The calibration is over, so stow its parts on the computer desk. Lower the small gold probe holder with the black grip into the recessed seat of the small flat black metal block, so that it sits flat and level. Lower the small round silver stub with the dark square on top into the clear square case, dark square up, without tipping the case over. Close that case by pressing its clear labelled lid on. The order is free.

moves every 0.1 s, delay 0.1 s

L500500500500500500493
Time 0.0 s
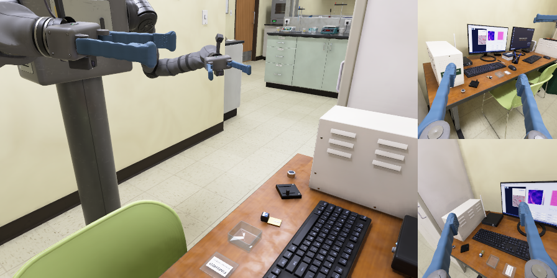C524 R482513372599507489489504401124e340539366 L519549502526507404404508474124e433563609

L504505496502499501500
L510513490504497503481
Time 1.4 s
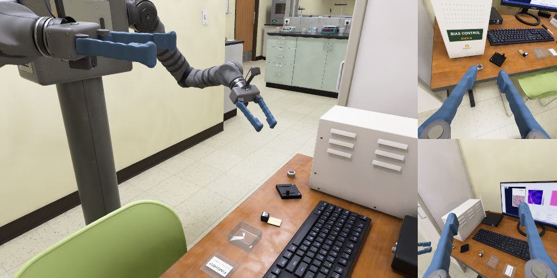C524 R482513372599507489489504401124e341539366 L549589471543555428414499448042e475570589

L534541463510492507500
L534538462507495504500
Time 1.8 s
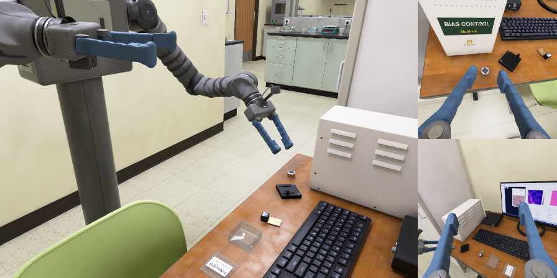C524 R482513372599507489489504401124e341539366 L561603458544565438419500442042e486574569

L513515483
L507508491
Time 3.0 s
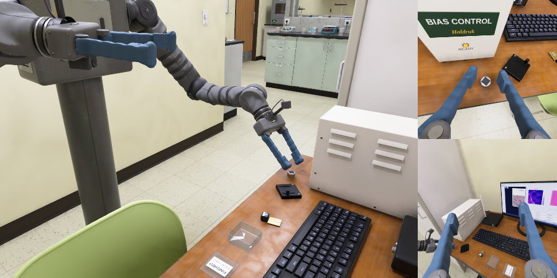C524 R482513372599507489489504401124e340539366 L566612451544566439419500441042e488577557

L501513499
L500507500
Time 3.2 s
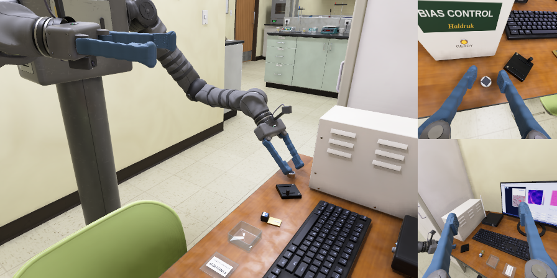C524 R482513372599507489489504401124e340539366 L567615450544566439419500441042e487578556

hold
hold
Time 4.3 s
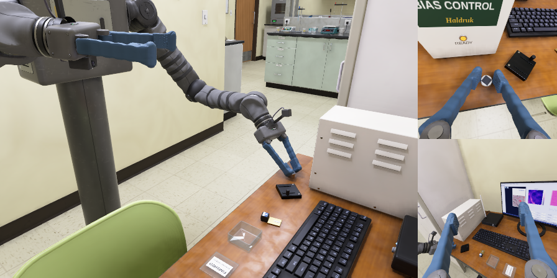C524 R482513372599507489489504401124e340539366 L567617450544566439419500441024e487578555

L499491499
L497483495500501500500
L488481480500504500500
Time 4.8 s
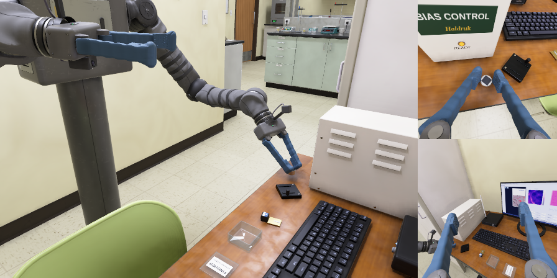C524 R482513372599507489489504401124e340539366 L566613448544566439418500442024e488577555

L465494446500512500500
L463495443499513500500
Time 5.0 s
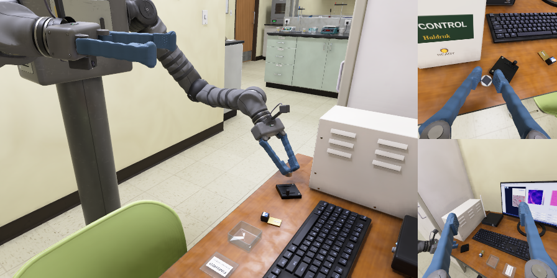C524 R482513372599507489489504401124e341539366 L561611440540566436415500447024e489577551

L462495443499513500500
L462495442499513500500
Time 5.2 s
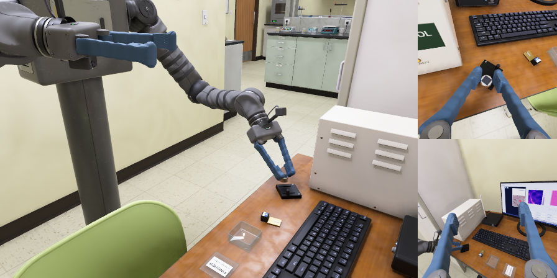C524 R482513372599507489489504401124e341539366 L554611431535566434411500454024e490577546

L462495442500513500500e501499460
L462495443500513500500e500498458
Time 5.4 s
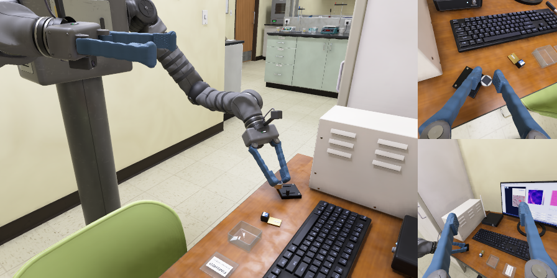C524 R482513372599507489489504401124e341539366 L548610421530566431408500461024e491577540

L462494443500513500500
L463494443500513500500
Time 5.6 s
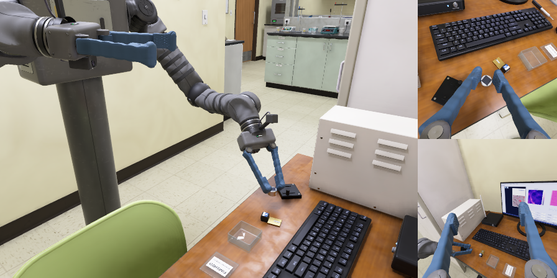C524 R482513372599507489489504401124e341539366 L541609411524566429405500468024e490577533

L463495443500512501500e507486459
L464496445500511500500e506485459
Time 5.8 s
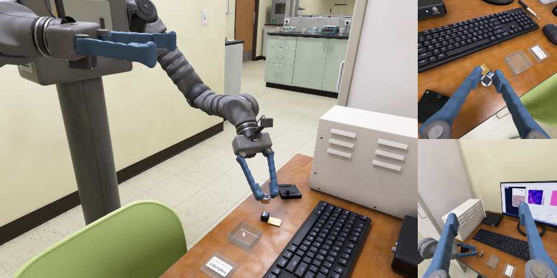C524 R482513372599507489489504401124e341539366 L535608401519566427403500475024e491576526

L466498449500509500500e502486461
L472499459500507500500e501488468
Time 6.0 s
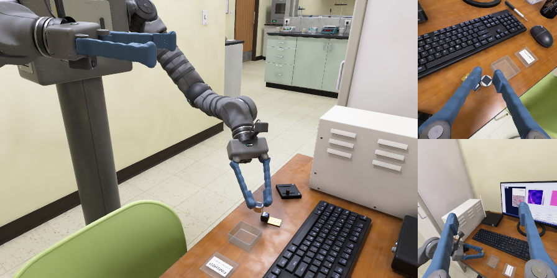C524 R482513372599507489489504401124e341539366 L528607392514566426402500482024e492573518

L480500470e503489477
L489500483500502500500
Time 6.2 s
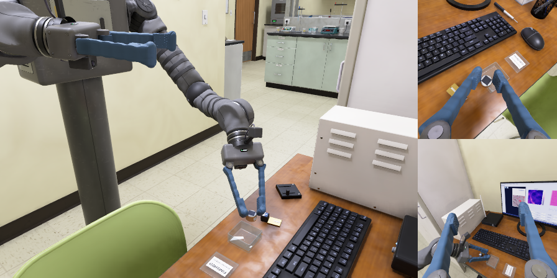C524 R482513372599507489489504401124e341539366 L523607384510566426401500486024e492571512

hold
L498500497
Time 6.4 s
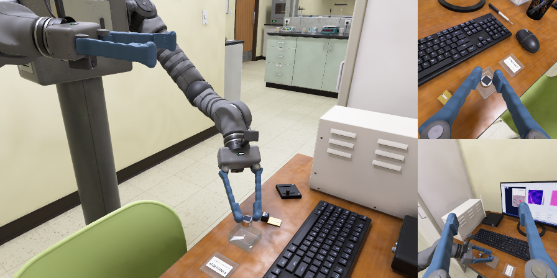C524 R482513372599507489489504401124e341539366 L520607380509566426401500488024e492569509

hold
hold
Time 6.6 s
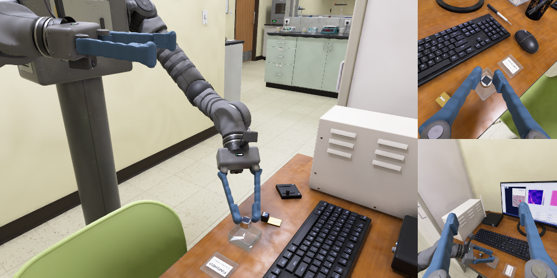C524 R482513372599507489489504401124e340539366 L520607380509566425401500488024e492569509

hold
L500506499500501500500
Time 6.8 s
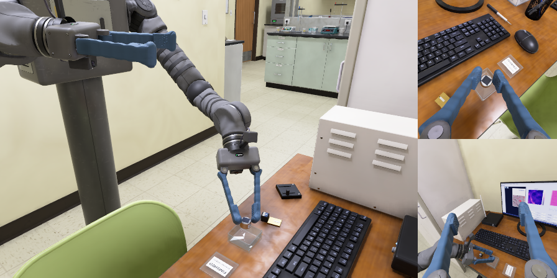C524 R482513372599507489489504401124e340539366 L520607379509566425401500488024e492569509

L500513497
L500517497
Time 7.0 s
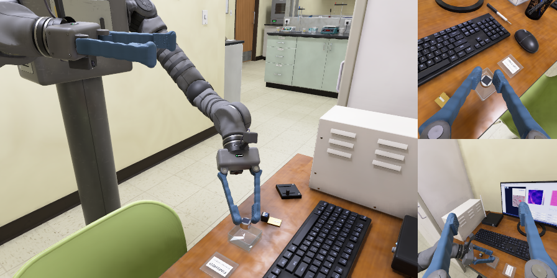C524 R482513372599507489489504401124e340539366 L520608379509566425401500489024e492569509

L500517498
L500514500
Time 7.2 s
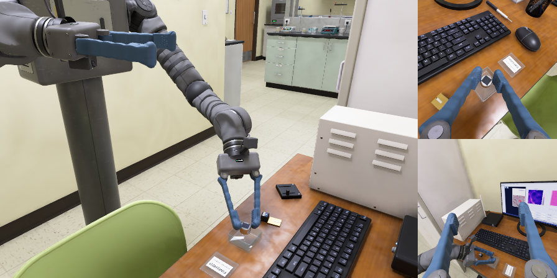C524 R482513372599507489489504401124e340539366 L520611379508566425401500489024e491569508

L500510500
L500508500
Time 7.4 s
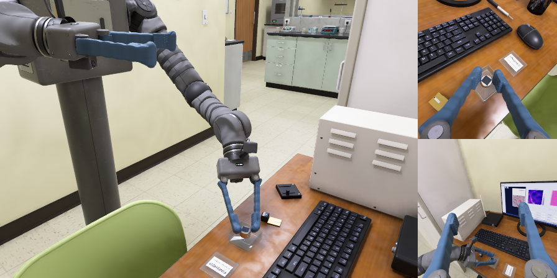C524 R482513372599507489489504401124e340539366 L520614379508566425401500489024e490570507

L500506499500500500510
L500504499500500500503
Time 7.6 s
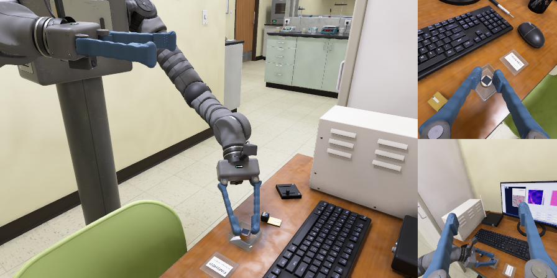C524 R482513372599507489489504401124e340539366 L520615379508566425401500489024e490570507

L500502500
hold
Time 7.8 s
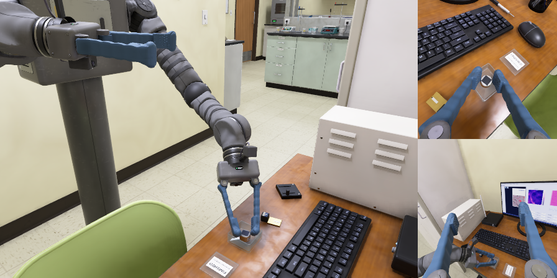C524 R482513372599507489489504401124e340539366 L520616378508566425401500489024e490570507

hold
hold
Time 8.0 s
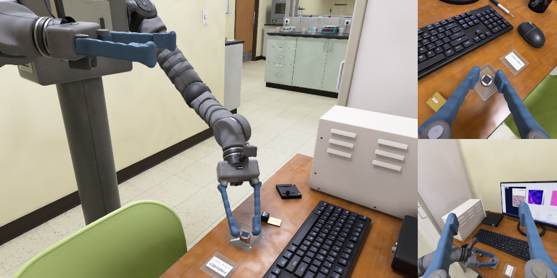C524 R482513372599507489489504401124e340539366 L520616379508566425401500489027e490570507

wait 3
L500494500
L500487500
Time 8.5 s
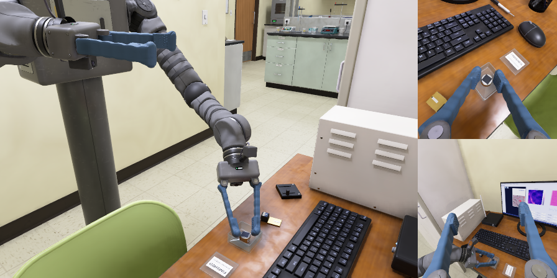C524 R482513372599507489489504401124e340539366 L520616379508566425401500489027e490570507

L501477501500501500500
L503472503500503500512
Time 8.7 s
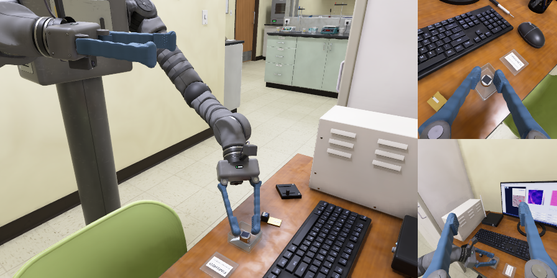C524 R482513372599507489489504401124e340539366 L520614379508566425401500489027e490570507

L508478511500509500500
L514487519500515500522
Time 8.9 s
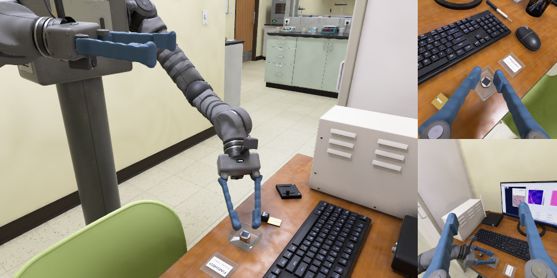C524 R482513372599507489489504401124e340539366 L520610379508566425401500490027e492569508

L518496525500519500500
L520500527499521501527
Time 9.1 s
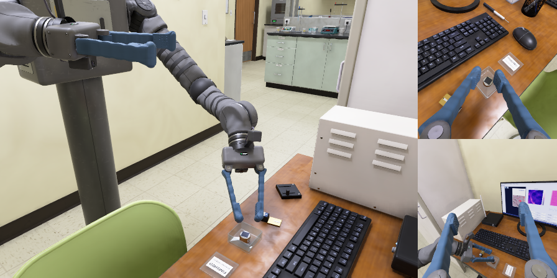C524 R482513372599507489489504401124e340539366 L522607382502566425400500497032e496566510

L520503528499522501500
L520503528499522501509
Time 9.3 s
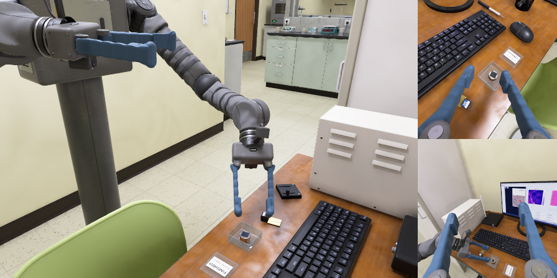C524 R482513372599507489489504401124e340539366 L525607386493566425400500509059e500563513

L519503527499521500500
L517503525500519500504
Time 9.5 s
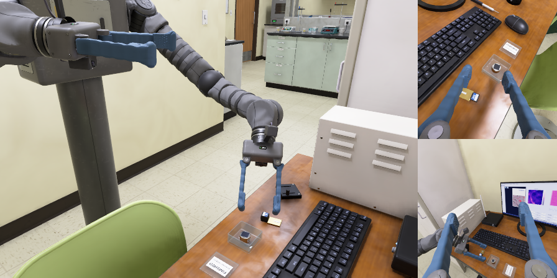C524 R482513372599507489489504401124e340539366 L529607391483566426402500522068e503560514

L513502519500515500500
L510501514500511500500
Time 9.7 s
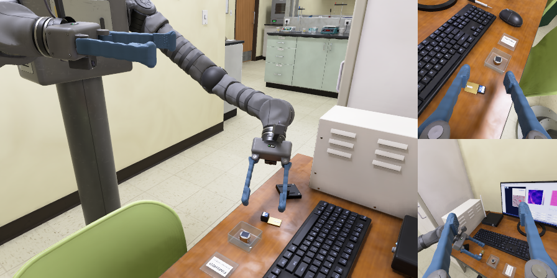C524 R482513372599507489489504401124e340539366 L532608395475565429406500533072e506557513

L505501508
L503500504500503500500
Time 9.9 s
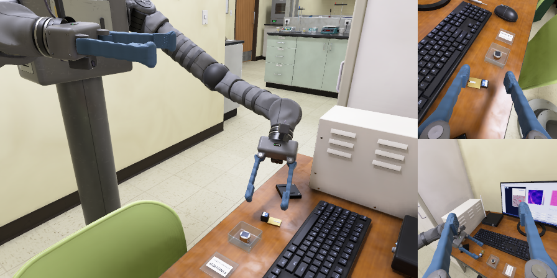C524 R482513372599507489489504401124e340539366 L534608398470565431408500540072e507554512

hold
hold
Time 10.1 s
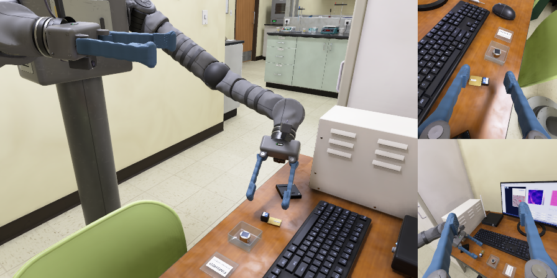C524 R482513372599507489489504401124e340539366 L535608399468565431409500542072e508553511

L500500500
hold
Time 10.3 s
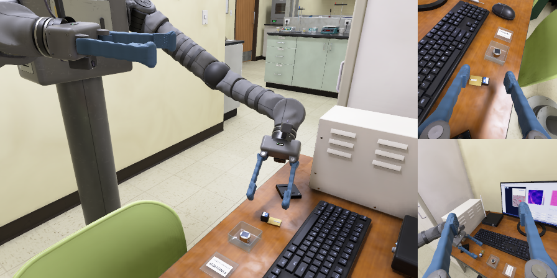C524 R482513372599507489489504401124e340539366 L535608399468565431409500542072e508553511

hold
L499508497500500500464
L497516494
L496522493
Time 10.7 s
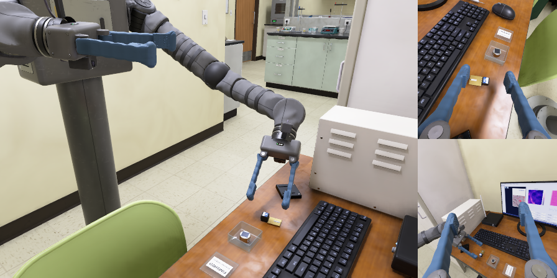C524 R482513372599507489489504401124e340539366 L535609399468565431409500542072e507553511

L497523494
L498519496
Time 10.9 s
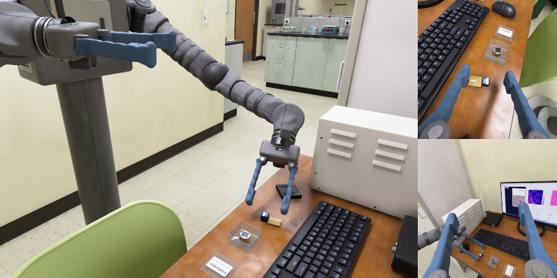C524 R482513372599507489489504401124e340539366 L534612397468565431410500543072e506554508

L499513498
L500507499
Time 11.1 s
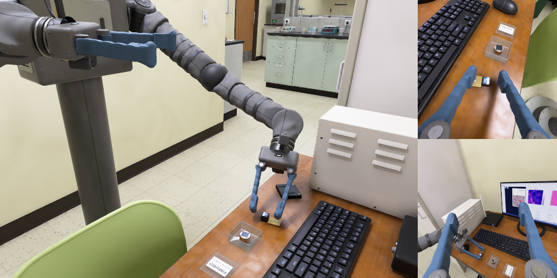C524 R482513372599507489489504401124e340539366 L534616397467565431409500543036e505554505

hold
hold
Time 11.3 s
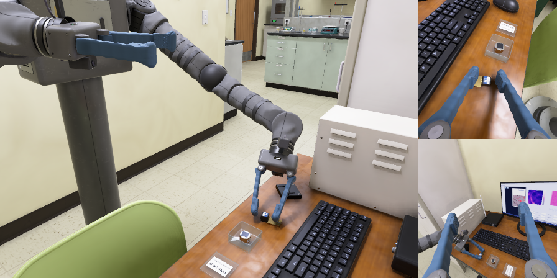C524 R482513372599507489489504401124e340539366 L533618397468565431409500543036e504554505

L500501501500500499477
hold
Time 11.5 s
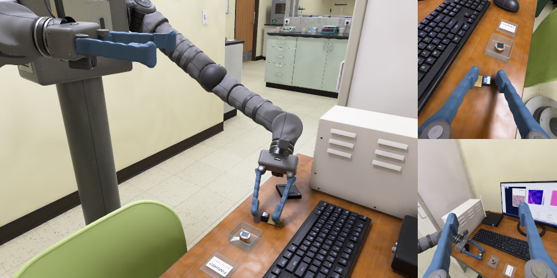C524 R482513372599507489489504401124e340539366 L533618396468565431409500542036e504554504

hold
L500500500
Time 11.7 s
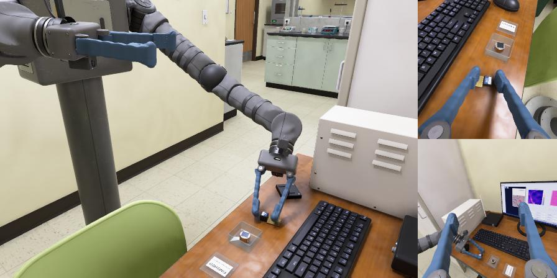C524 R482513372599507489489504401124e340539366 L533618397468565431409501542020e504554505

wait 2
L500500499500500500495
hold
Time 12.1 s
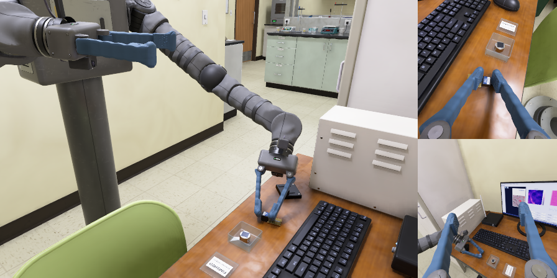C524 R482513372599507489489504401124e340539366 L533618397468565431409501542017e504554505

hold
hold
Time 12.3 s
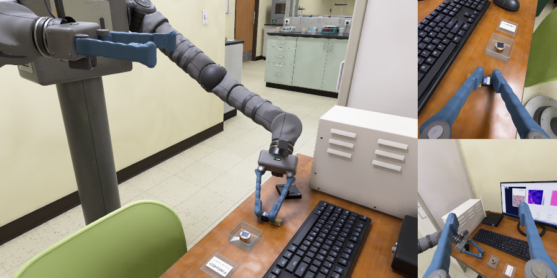C524 R482513372599507489489504401124e340539366 L533618396468565431409501542017e504554505

L501491502
L503483505500498500500
L509480517500493500500
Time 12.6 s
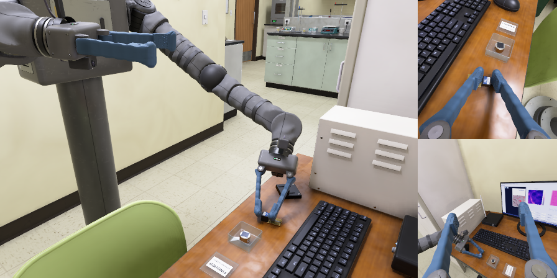C524 R482513372599507489489504401124e340539366 L533617396468565431409500542017e504554505

L515483530500487501500e506517553
L521487541500482501500
